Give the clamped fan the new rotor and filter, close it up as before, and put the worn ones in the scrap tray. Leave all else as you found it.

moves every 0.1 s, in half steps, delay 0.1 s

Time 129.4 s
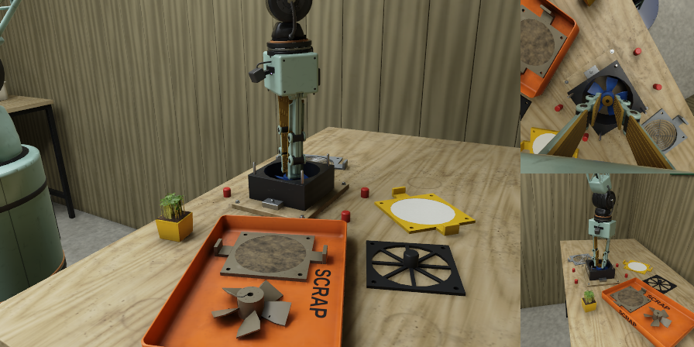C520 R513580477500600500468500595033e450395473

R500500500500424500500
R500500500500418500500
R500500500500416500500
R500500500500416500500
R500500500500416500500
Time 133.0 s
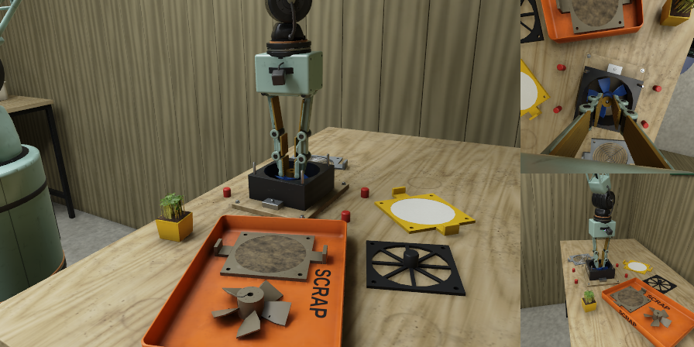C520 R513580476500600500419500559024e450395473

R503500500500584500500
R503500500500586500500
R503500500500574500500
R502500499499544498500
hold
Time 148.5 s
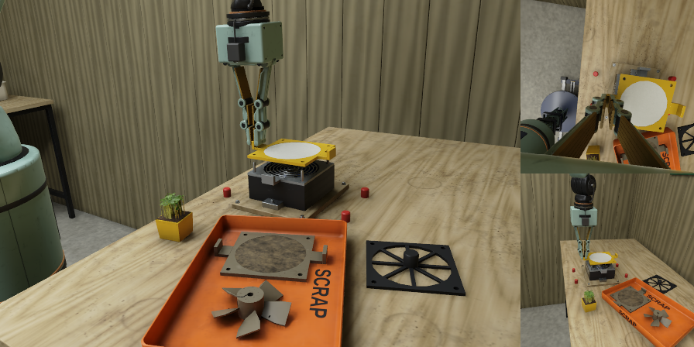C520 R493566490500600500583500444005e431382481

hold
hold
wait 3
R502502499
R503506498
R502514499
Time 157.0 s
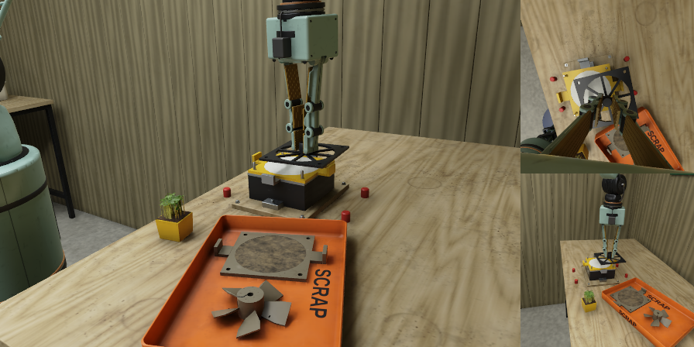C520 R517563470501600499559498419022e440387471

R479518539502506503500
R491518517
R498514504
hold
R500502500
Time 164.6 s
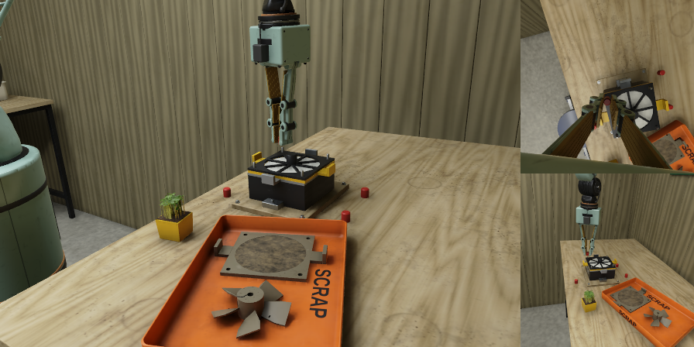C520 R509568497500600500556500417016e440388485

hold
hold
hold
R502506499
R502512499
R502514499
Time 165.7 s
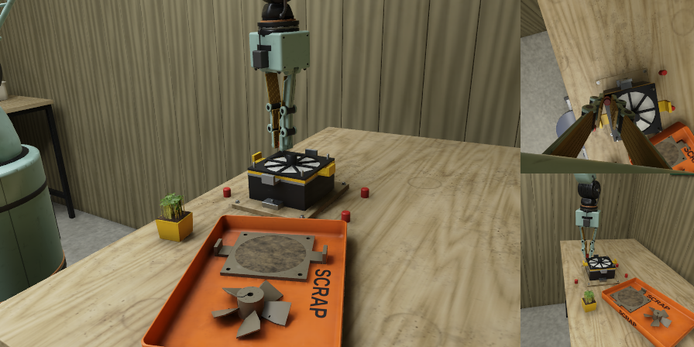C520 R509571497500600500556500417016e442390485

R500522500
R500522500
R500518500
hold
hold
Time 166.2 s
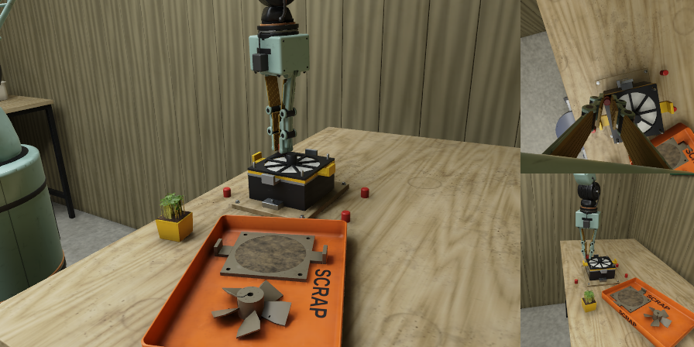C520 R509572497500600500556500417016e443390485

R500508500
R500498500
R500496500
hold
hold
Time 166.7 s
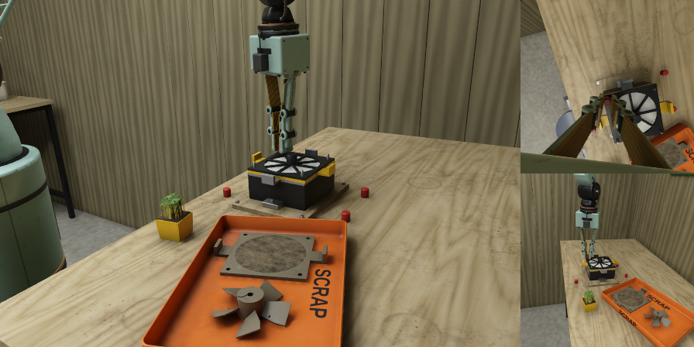C520 R509572497500600500556500417016e443390485

R500496500500500500514
hold
hold
hold
R502492499
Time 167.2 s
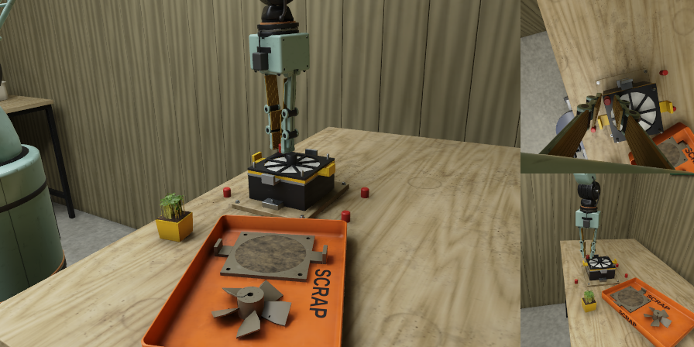C520 R509572497500600500556500417030e442390485

R500476500
R493464498
R480458493
R457466483500500500503
R431478472
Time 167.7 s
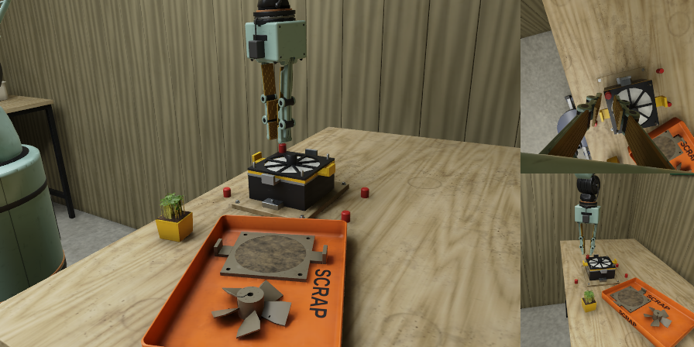C520 R505563495501600500556500417031e434384483

R411496465
R404510463
R408528465
R417550467
R435566474
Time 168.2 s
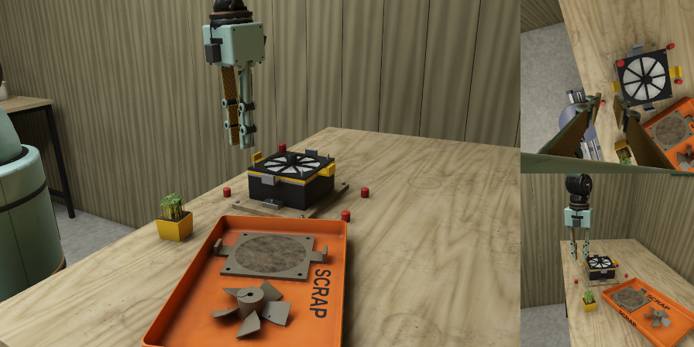C520 R482568486502600501556499417033e426379479

R455576481
R477568490
R489552496
R494530499
R500518500
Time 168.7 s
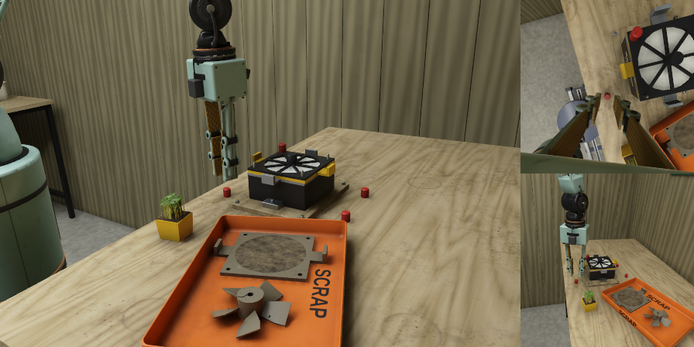C520 R475583484501600500556500417033e438386479

R500510500
hold
hold
hold
R500516500
R502532499
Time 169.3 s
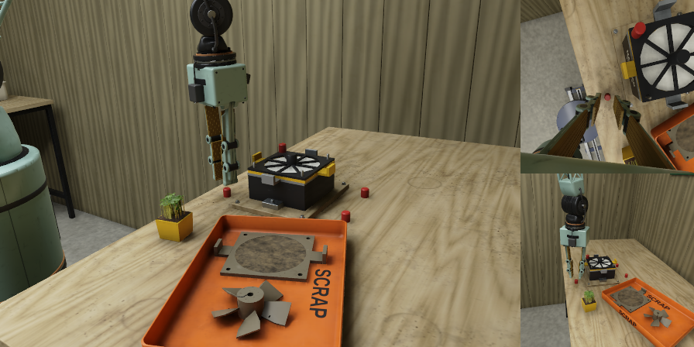C520 R475585484500600500556500417033e440388479

R503540500
R500532500
R500522500
R500514500
R500504500500500500500
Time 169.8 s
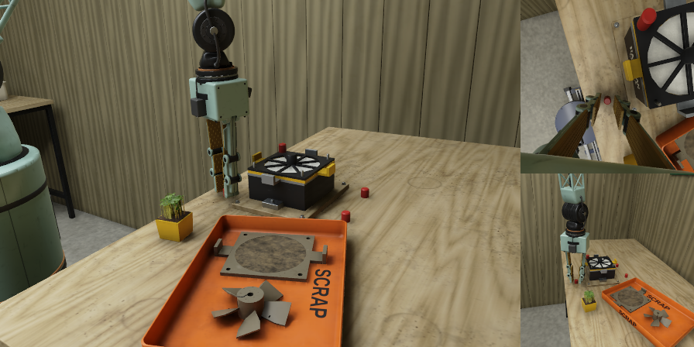C520 R475593484500600500556500417033e448394480

hold
hold
R500500500500500500467
hold
hold
hold
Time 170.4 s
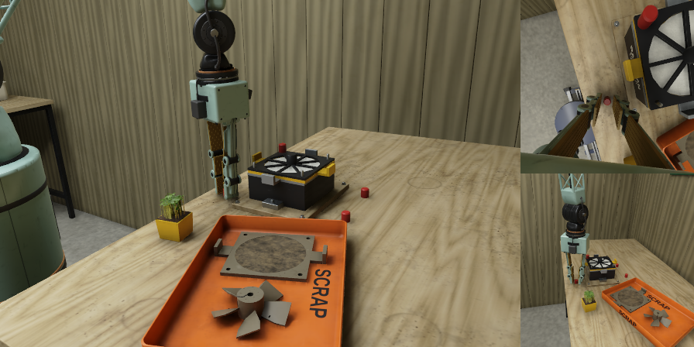C520 R475593484500600500556500417017e448394480

hold
hold
hold
hold
R500478500
R502452499
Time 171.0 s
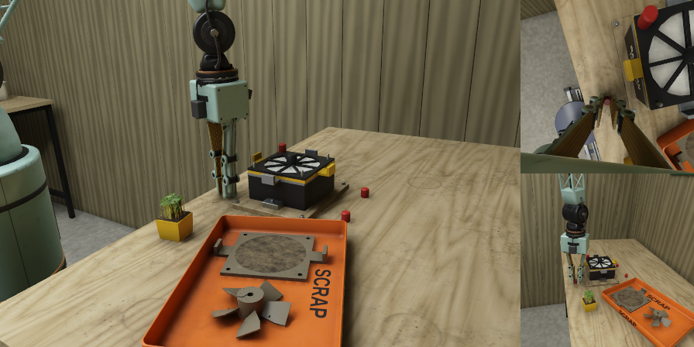C520 R475592484500600500556500417016e446393480

R505420496
R514404492
R527398482
R544408472
R561440461
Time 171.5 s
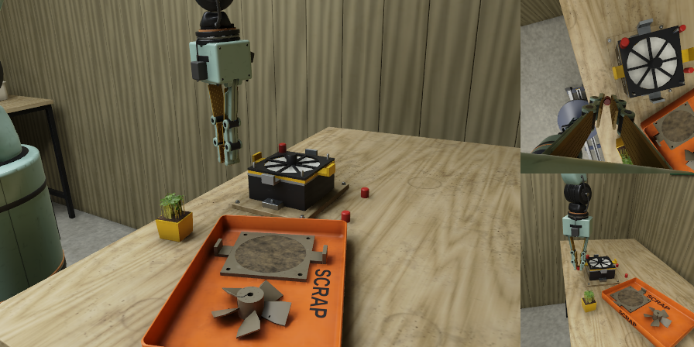C520 R481568480501600500557500418016e426379475

R569472458
R558502464
R537516477
R517520489
R506514498
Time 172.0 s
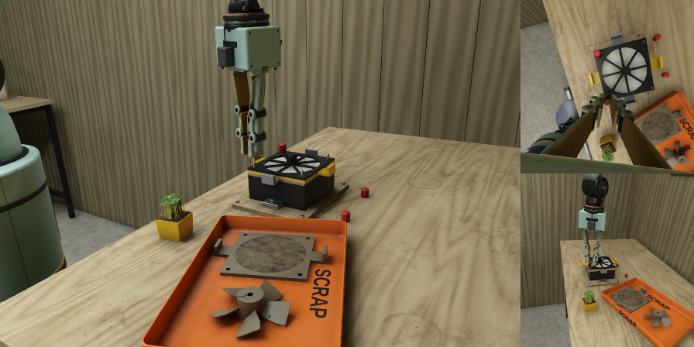C520 R492567473499600501556501417016e432382470

R500506500
R500502500
hold
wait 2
R500506500
R499510498
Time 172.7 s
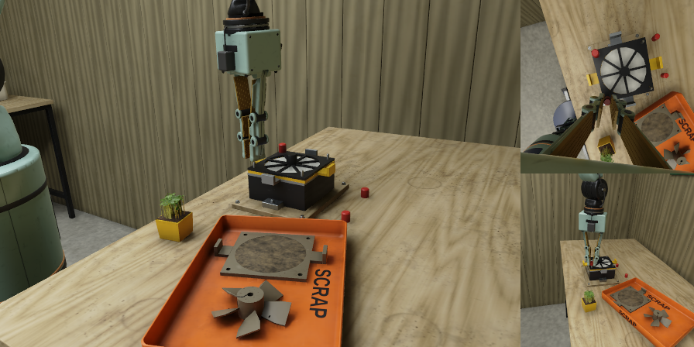C520 R492568473500600500556500417016e432382471

R499512498
R499510498
R500506500
hold
R500500500
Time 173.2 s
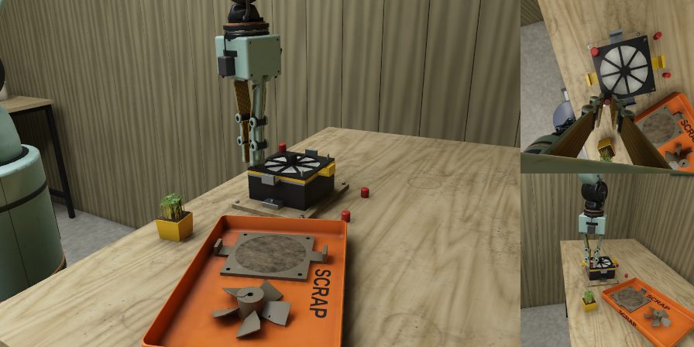C520 R492570473500600500556500417016e434383471

hold
hold
hold
R500510500
R500522500
R500522500
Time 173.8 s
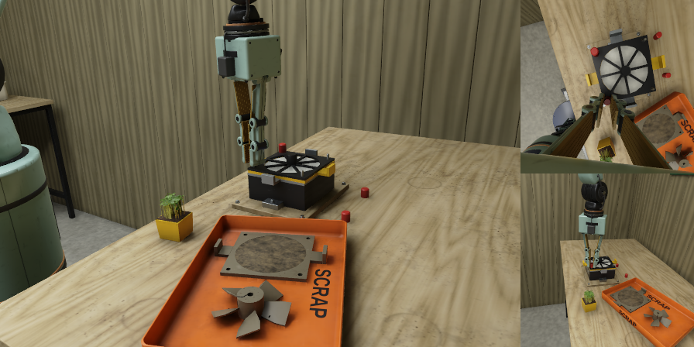C520 R492572473500600500556500417016e435384471

R500518500
hold
R500516500
R500506500
R500498500
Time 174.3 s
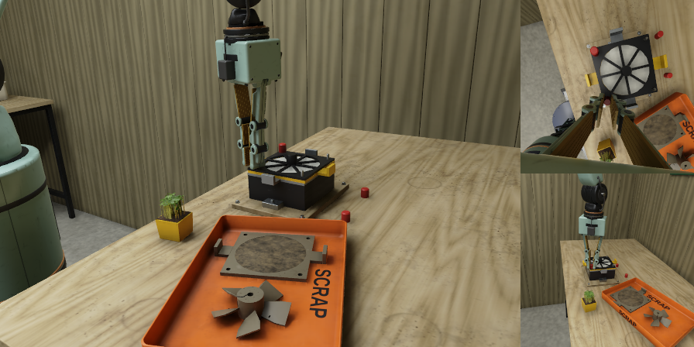C520 R492572473500600500556500417016e435384471

R500494500
hold
hold
R500494500500500500514
hold
hold
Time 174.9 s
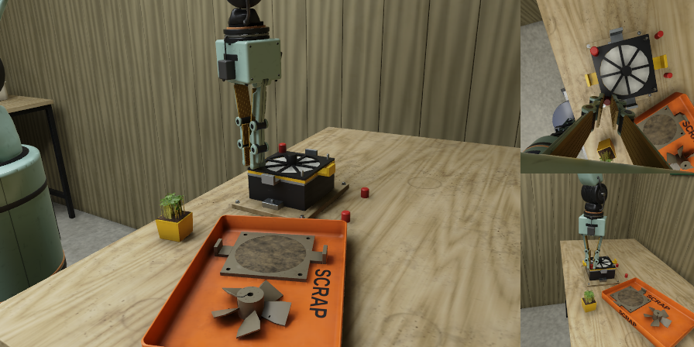C520 R492571473500600500556500417028e435384471

hold
R500494500
R500476500
R508466494
R524466485
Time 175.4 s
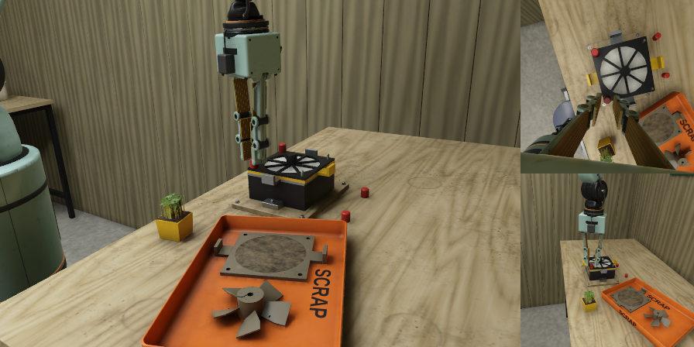C520 R493567472500600500556500417030e431382470

R548478471500500500503
R573488457
R590498447
R595502443
R595502443
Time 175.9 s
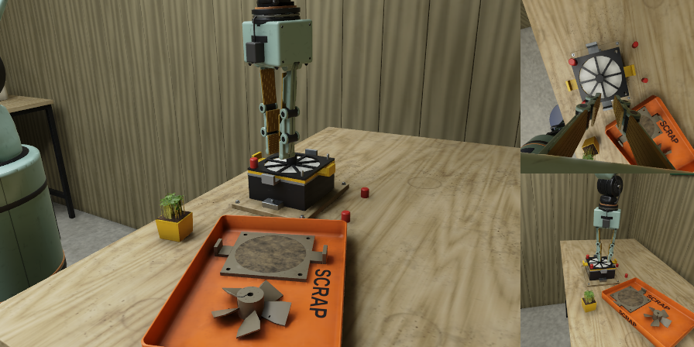C520 R511564461499600501556501417033e439386464

R596502442
R593516444
R587534449
R570560460
R547578472
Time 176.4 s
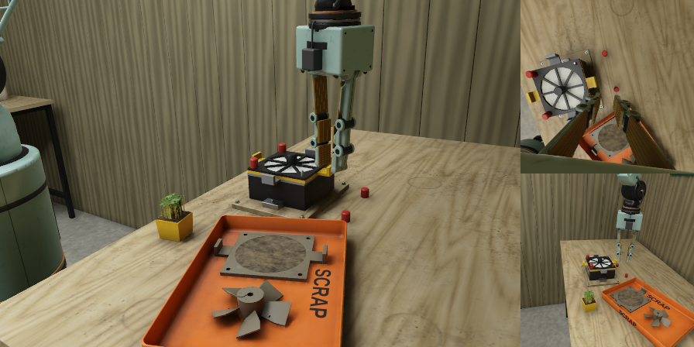C520 R534570448498600501556502417033e455400456

R524576485
R511560494
R502538499
R500522500
R500512500
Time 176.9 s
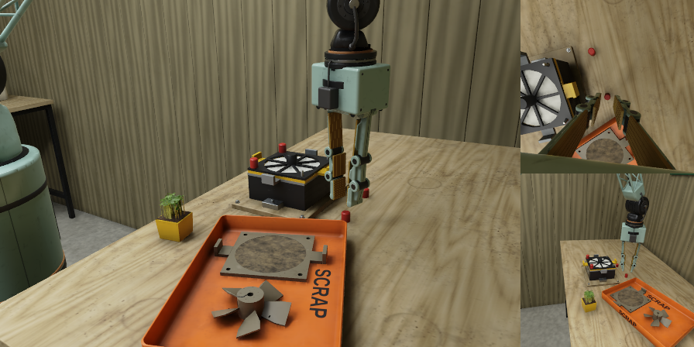C520 R537584445500600500556500417033e463408454

hold
R498500501500500500500
hold
hold
hold
R500518500
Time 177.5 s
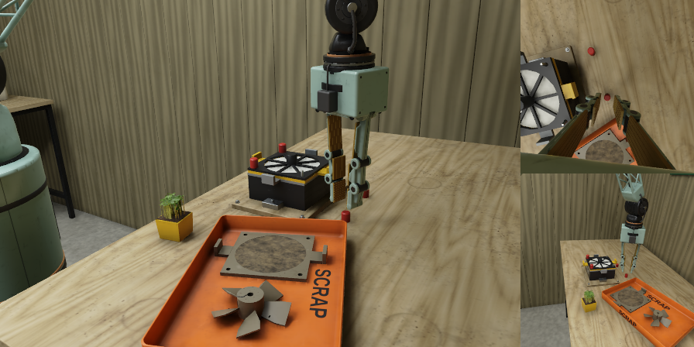C520 R537584446500600500556500417033e463408454

R500534500
R501542502
R498532501
R498520501
R500514500
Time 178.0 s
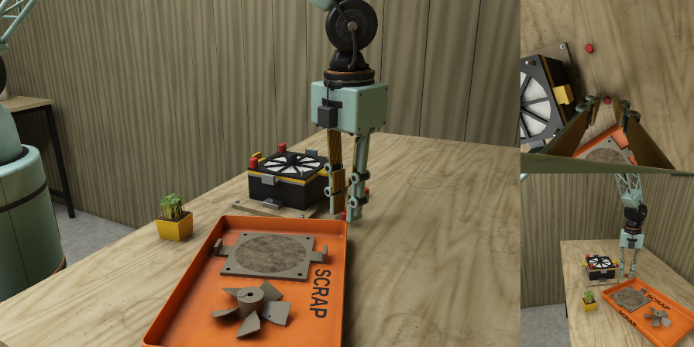C520 R537592446500600500556500417033e468413454

hold
hold
R500500500500500500467
hold
hold
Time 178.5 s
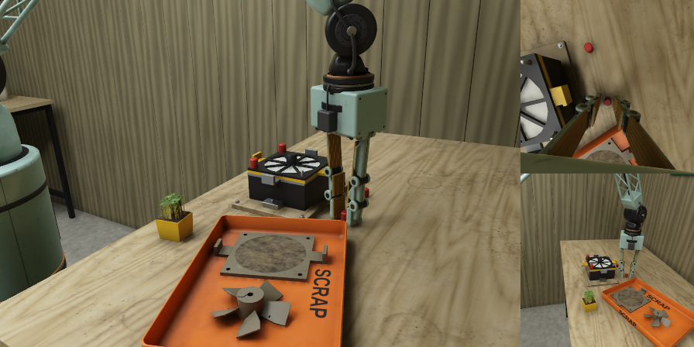C520 R537593446500600500556500417023e468413454

hold
hold
hold
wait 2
R500476500
R498448501
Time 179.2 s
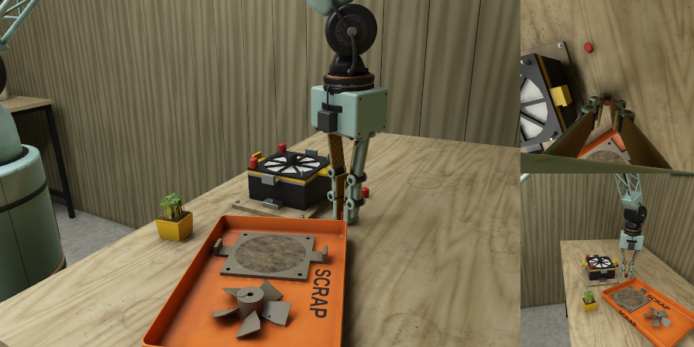C520 R537593446500600500556500417016e467412454

R491416504
R483402508
R463398518
R446408528
R429442536
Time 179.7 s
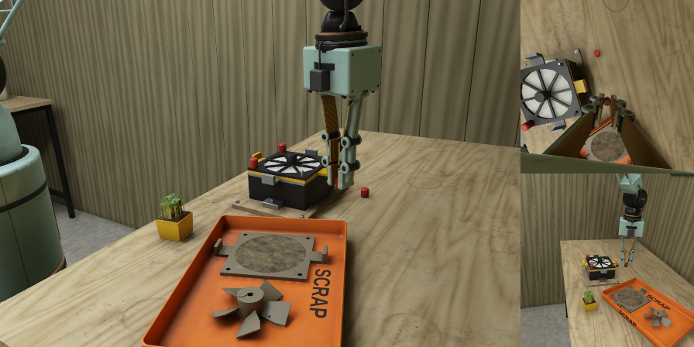C520 R532570448501600500556499417016e451396457

R423474538
R439504532
R459518521
R482522509
R495516504
